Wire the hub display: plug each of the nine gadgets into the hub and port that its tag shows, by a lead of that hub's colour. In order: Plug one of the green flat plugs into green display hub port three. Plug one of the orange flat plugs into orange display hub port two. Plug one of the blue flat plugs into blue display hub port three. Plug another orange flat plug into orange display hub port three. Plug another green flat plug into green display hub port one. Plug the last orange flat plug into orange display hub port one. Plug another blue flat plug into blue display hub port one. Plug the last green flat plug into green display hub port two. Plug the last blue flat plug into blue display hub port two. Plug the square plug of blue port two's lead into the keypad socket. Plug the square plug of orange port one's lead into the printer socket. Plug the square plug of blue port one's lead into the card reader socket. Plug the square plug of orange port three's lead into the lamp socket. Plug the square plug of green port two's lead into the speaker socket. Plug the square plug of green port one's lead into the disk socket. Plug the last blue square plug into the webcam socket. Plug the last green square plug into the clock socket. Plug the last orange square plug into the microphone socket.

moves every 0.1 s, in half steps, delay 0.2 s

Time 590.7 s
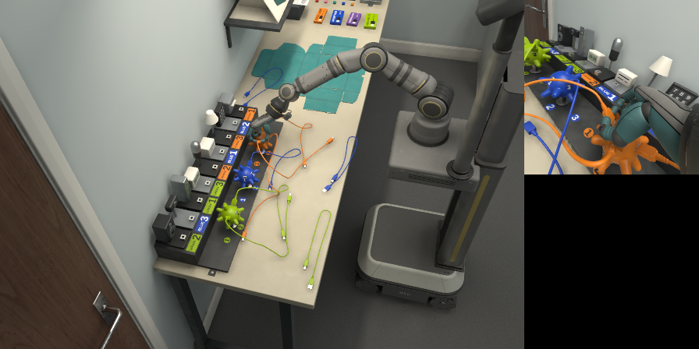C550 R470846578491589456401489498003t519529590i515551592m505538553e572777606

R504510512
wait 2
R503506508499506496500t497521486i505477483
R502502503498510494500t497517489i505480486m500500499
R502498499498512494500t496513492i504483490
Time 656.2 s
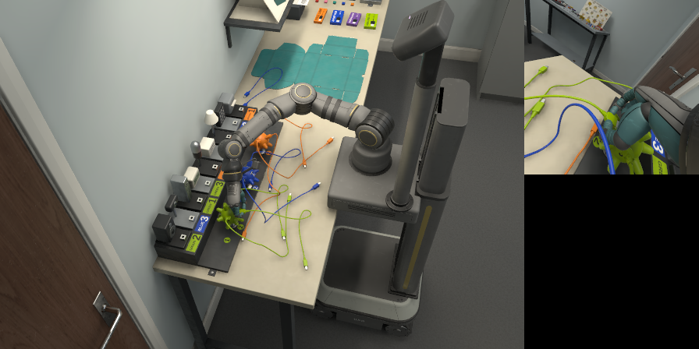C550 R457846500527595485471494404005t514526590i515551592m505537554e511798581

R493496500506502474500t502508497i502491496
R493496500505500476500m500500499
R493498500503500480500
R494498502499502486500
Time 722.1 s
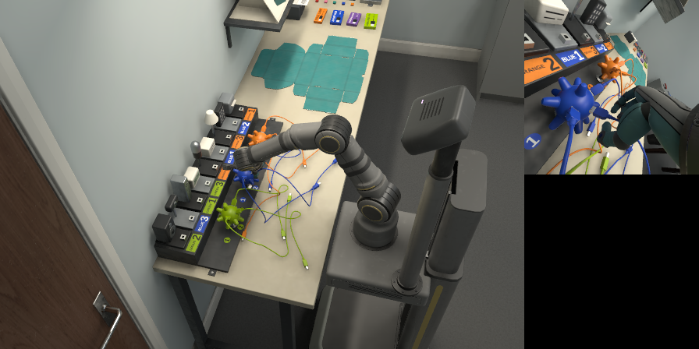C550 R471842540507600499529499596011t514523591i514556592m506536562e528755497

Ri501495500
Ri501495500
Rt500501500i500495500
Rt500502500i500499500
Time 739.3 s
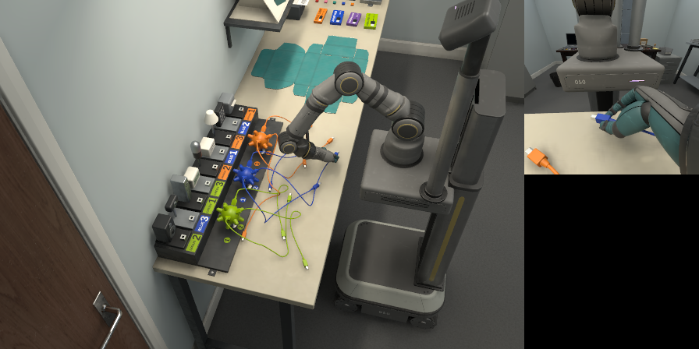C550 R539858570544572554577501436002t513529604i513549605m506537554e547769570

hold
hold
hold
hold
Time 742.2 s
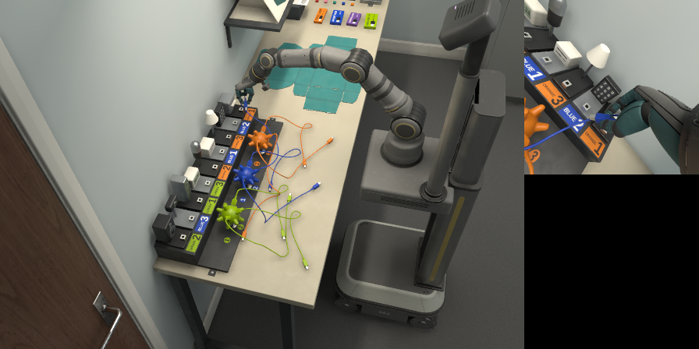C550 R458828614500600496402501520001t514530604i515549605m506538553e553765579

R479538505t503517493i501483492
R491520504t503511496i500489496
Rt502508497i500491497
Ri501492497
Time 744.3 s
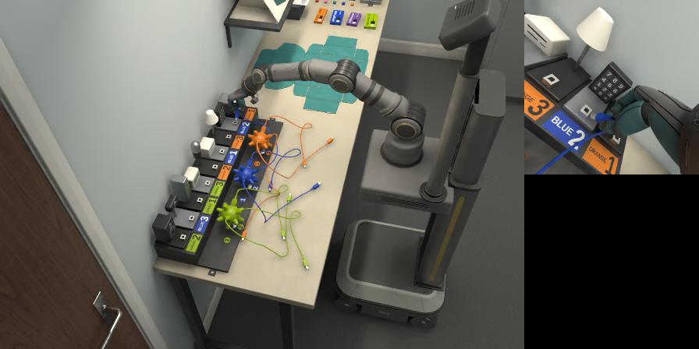C550 R451842616498600495404500529002t514529605i513550605m506538553e545774580

R501492494m500499501
R500490493i501495499m500499502
R499490491
R497492492t500505499
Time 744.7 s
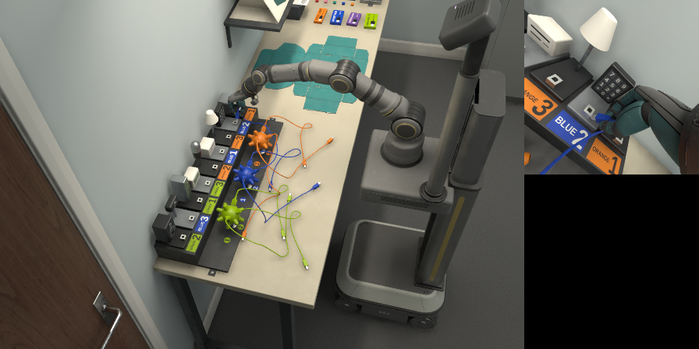C550 R451842615499600495404500529003t514529604i513550605m506538554e546774580

R496492491
R497494490t500505499
R497494490
R497494490
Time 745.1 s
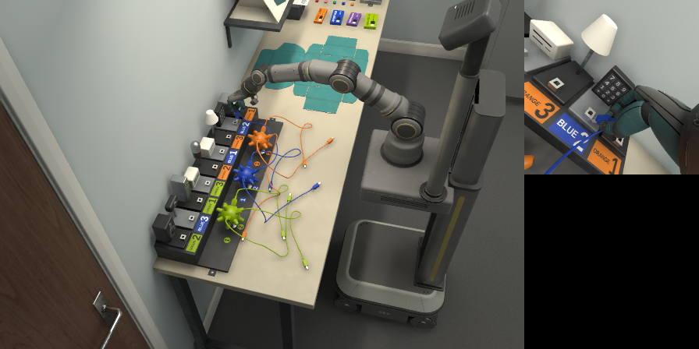C550 R450841614499600495404500529002t513529604i513550606m506537555e546774579

hold
hold
R500498497
R500498497500500500500
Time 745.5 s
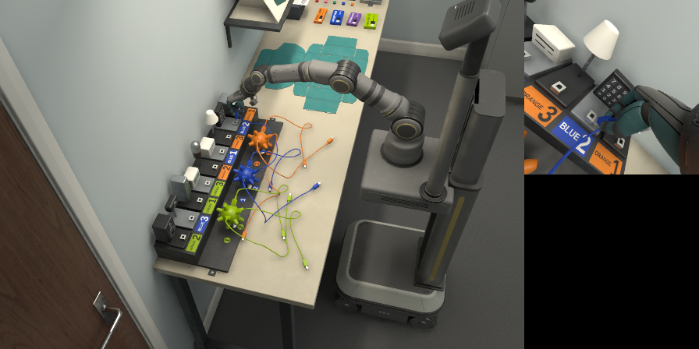C550 R450840612499600495404500529002t512529604i513550606m506537555e545773578

hold
hold
hold
R502494506t502506498i501493498
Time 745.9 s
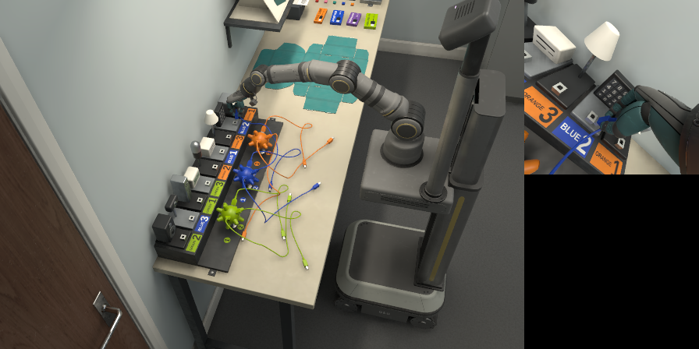C550 R450840612499600495404500529002t512529604i513550606m506537555e545773578

R503490508501498502500t502507498i501492498
R503482500505492506500t502508498m500500499
R500478490509484513500i501492497
R499482486512482516500
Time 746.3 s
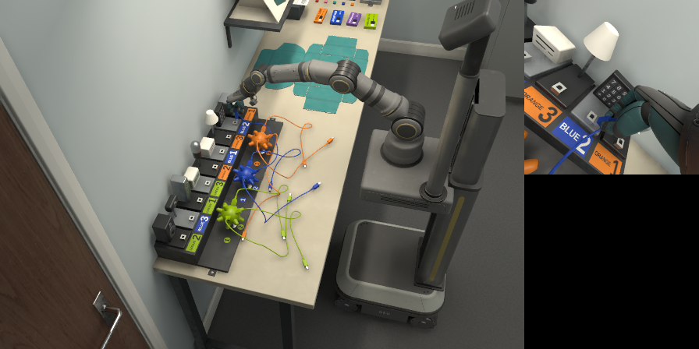C550 R450839612499600495404500529002t512529604i513550606m506537555e546773578

R499490486511482515500
R499496488
hold
hold
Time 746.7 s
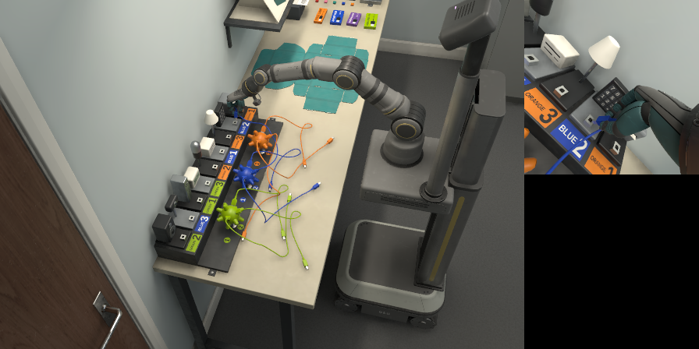C550 R450836610492600500403492521002t512529605i513549605m506537555e549769578

hold
hold
R500504497503522508500
R500506493505540514500
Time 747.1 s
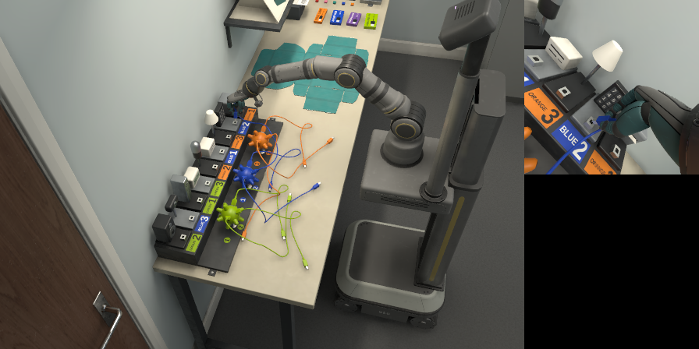C550 R450836610490599501402490518002t512529605i513549605m506537555e549769579

R500508493506538515500
R499508496t501509497i501491497m500501499
R501506502t501508498i501492498
R501508502501504502500
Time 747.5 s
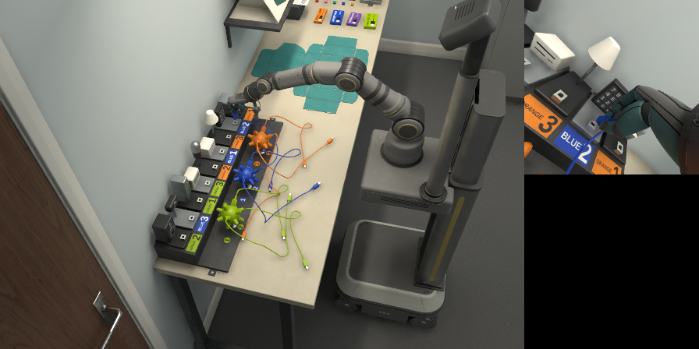C550 R449838609485599505407484533002t512529605i513549605m506537554e549767573

R501506502502502499500
R500504500503500493500
R497502500510498483500
R494500499519498471500
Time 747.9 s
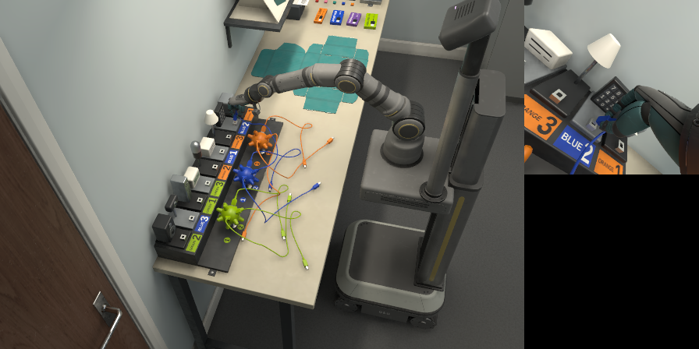C550 R449839609484598507408482536002t512529605i513550606m506538554e548767570

R494500495526502464500
R491500491531506465500
R494500492530502473500t501510497i502490497
R494500492526492481500t501512496i502488496
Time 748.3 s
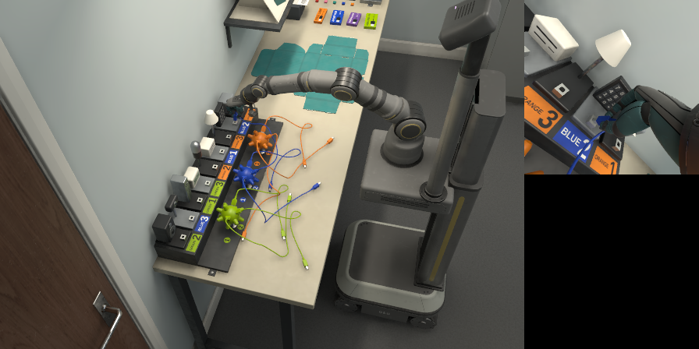C550 R449839609498599516406493534002t512529605i513550606m506538554e545771566

R498500494520482490500t501510497i502490497m500500499
R499502496517478493500t501508497i501491497
R500504493516488495500
R497506492518500497500t501508498
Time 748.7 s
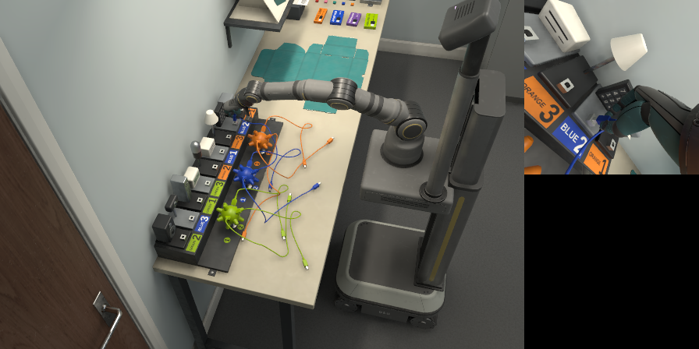C550 R448839608507595529405498530002t512530605i514550606m506538553e541775560

R496506491516508498500
R494506492514508499500t501510497i502490497
Rt501512496i502489496
R499504498t502514495i502487495
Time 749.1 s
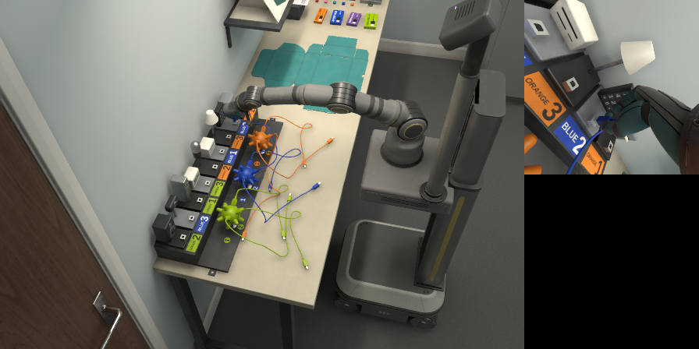C550 R448839607508592538404497528002t512529605i513549606m506538553e541777557

Rt502515495i502485494
R501502502500502500500t503516494i503484494
Rt503517494i503483493
hold
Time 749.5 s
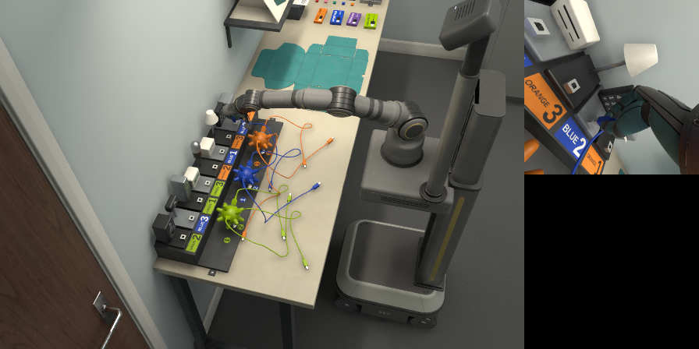C550 R447840606509591541404496529001t512530604i513549605m506538553e540778554

hold
R501504504500502500500t503521492i504480491
R502504506500504503500t505531484i507470483m500500501
R503506508500506503500t506535480i508467479
R503510508500506503500i508466479
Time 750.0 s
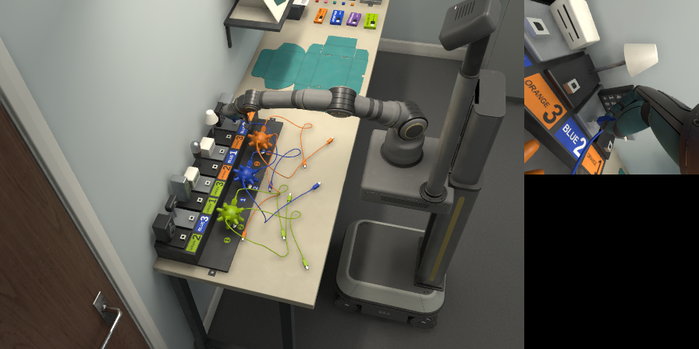C550 R448840606509591541405496530001t512530604i513549605m506538553e540778554

R502512506m500500499
R501516504i508466478
R502518503
R502518503
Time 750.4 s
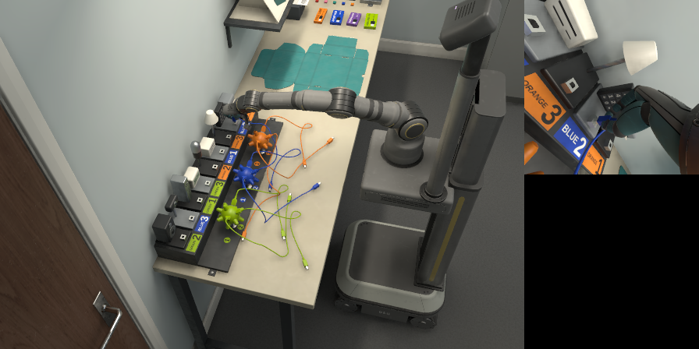C550 R448840607509591541406494532000t511531604i513549605m506538553e540779553

R504520505
hold
R502520506
hold
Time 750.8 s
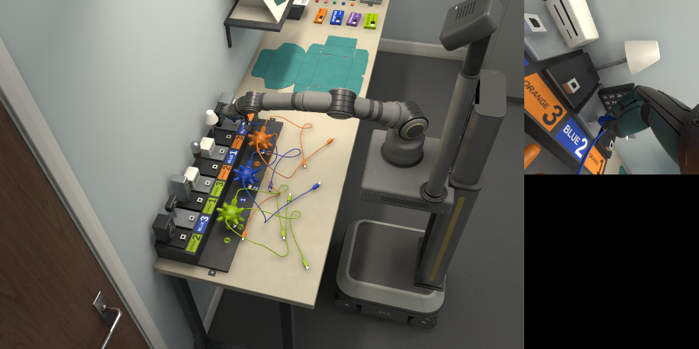C550 R448841607508591541406494533000t510532604i513549605m506538552e540779553

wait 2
Rt510539474i510461471
R504518505t510540473i510460470
Rt510540472i510460469
Ri510459469
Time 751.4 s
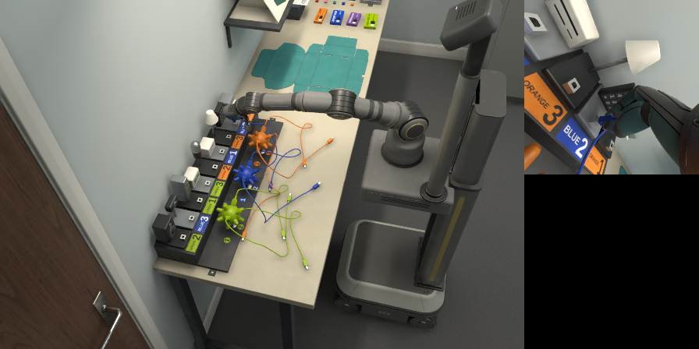C550 R448841607508591541406494533000t509532604i513549605m506538552e540780553

R502520506t510539473
R503524508
R503526508
R503528508
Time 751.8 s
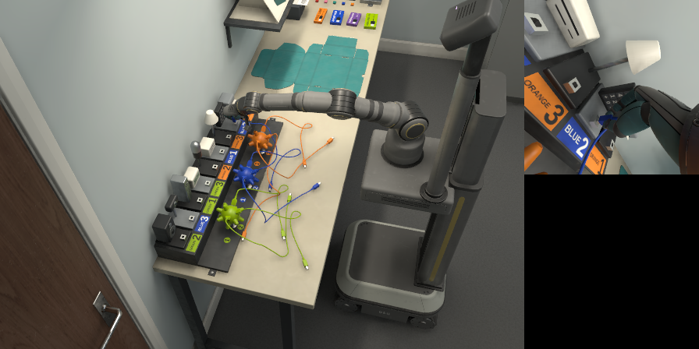C550 R448841607508591541406494533000t509534603i513550606m506538552e540779553

R503530508
R503532508
R503532508
R501532509
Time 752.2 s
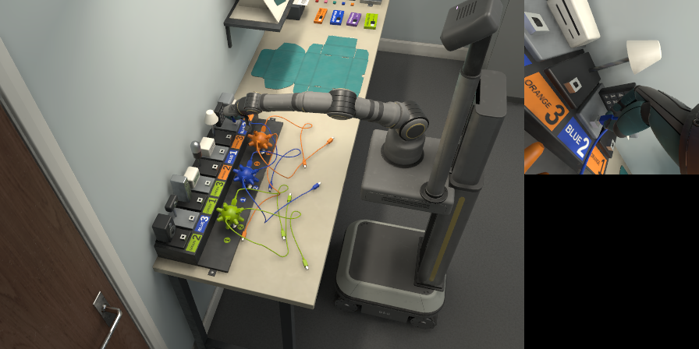C550 R448841606508591541406493533000t508534603i513551606m506538552e540779553

R501532509
hold
hold
hold
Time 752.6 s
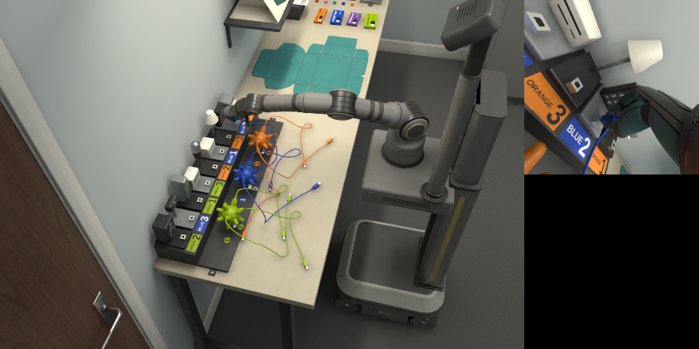C550 R448842606507591542406493533000t507535602i513552606m506538552e539780553

R503520510488502501500t510532480i509461474
R504512512481504504500t510528484i508464479
R508510514473504507500t509526487i507466482
R508510514470504510500t509524488i507469484
R508514511468502511500t508523489i506470485
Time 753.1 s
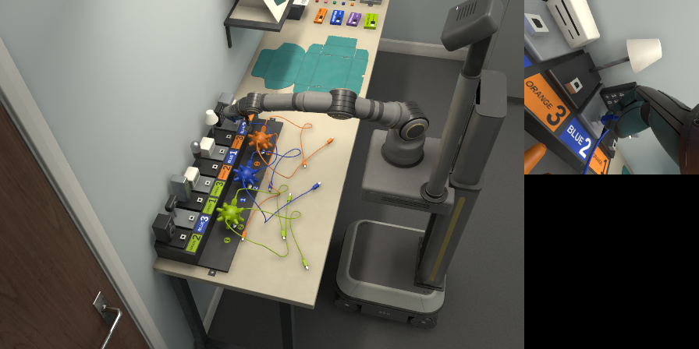C550 R448842606507592538406493534000t507535602i513551606m506538552e540779554

R508516511468502511500t508522490i506471486
R505516511471506514500t507521491i505472487
R504516509469510515500t507520491
R504518509469504512500i505473487
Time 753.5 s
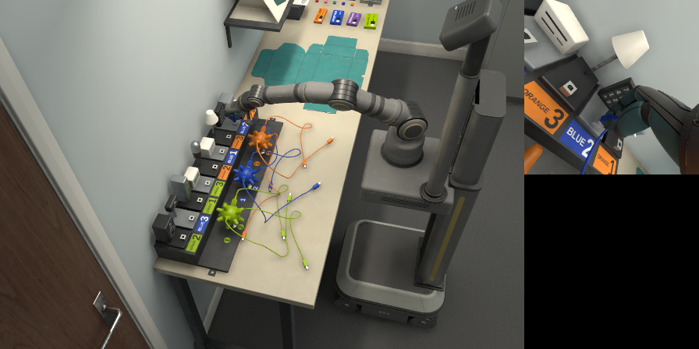C550 R448841607501597524407492536000t508534602i513552606m506538552e542774559

R505520506468492506500
R505520506474484499500
R505520506484482495500t507519492i505473488
R505520506490490497500
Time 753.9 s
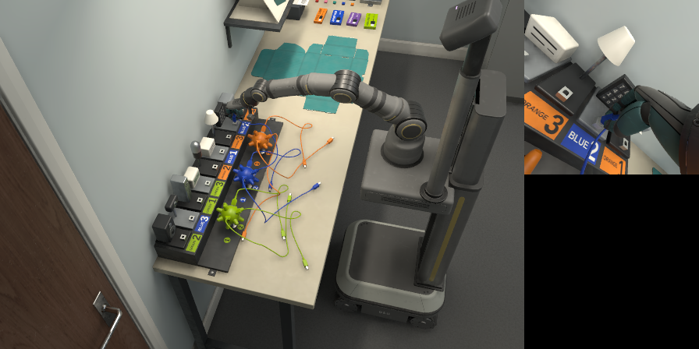C550 R449842607494599509408490539000t508535602i513552606m506538552e544772566

R504520505496502501500
R504520505497510502500
R502520503498512504500
R501518504497506500500
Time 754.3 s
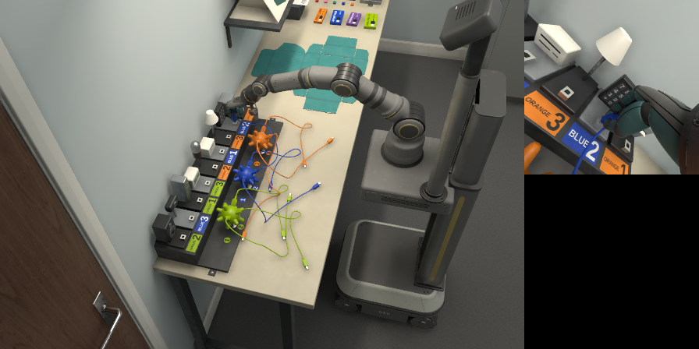C550 R449841608493600503406493534000t509535602i513553606m506538552e545771571

R501518504498500497500i505473488
hold
hold
hold
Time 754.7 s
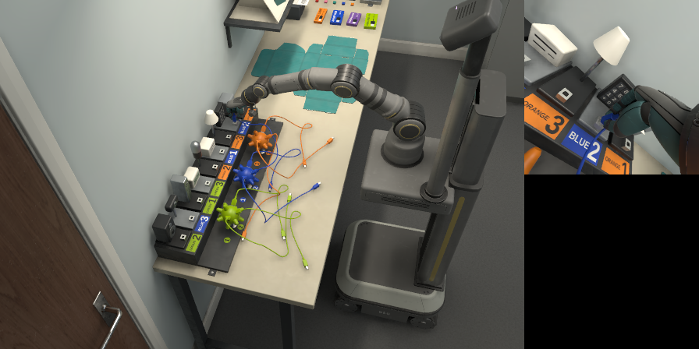C550 R449841608492600504408491538000t509535603i513552606m506538552e545771570

hold
R501516502t506516494i504475490
R501514502t506514495i504477491
R501512502t505513495i503478492
R501510502t505513495i504479492
Rt505507497i501485494m500499503
Rt504496501i494501499m500498506
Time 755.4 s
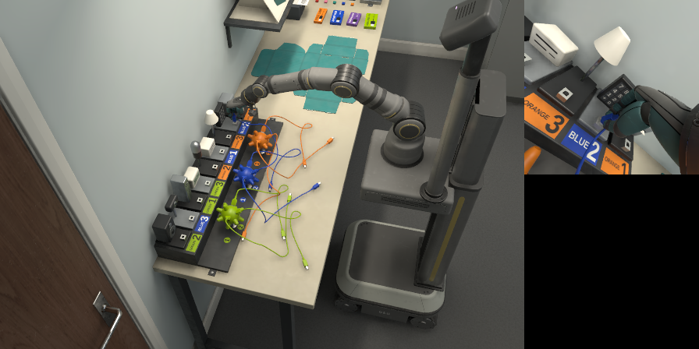C550 R449841608493600504407492537000t509534603i515552607m506538552e545771570

Rt504487502i495516503m499499506
R500506510t503487502i496518503m499499507
Ri497520503
Ri496518503
